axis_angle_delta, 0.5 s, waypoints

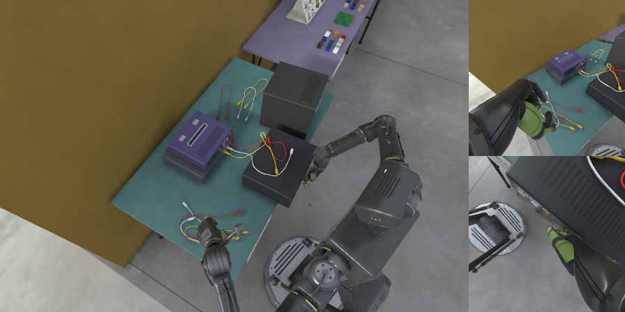R 258 -235 98, -69 -19 -70, 68 19 -71, 28, tips 55 104 75, 26 141 100, 4 153 103, -17 142 101, -40 122 85. L 378 335 419, 1 -42 -91, -100 0 -1, 11, tips 18 -28 106, 17 -66 108, 7 -43 74, -10 -40 66, -21 -40 59. Base. Camera 138 497 1391, 37 -36 -86, -70 -71 0

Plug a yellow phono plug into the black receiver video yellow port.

right position: 1.8 0.5 0.6; rotation: 0.26 -0.92 0.28 0.1; gripper: 2.8; thumb: 0.0 0.0 0.0; index: 0.0 0.3 -0.4; middle: 0.1 -0.1 0.0; ring: 0.0 0.3 -0.5; little: 0.0 0.0 0.0
left position: -0.2 -0.1 0.1; gripper: 1.1; thumb: 0.0 0.0 0.0; index: 0.0 0.0 0.0; middle: 0.0 0.0 0.0; little: 0.0 0.0 0.0
base: 0.0 0.0 0.0
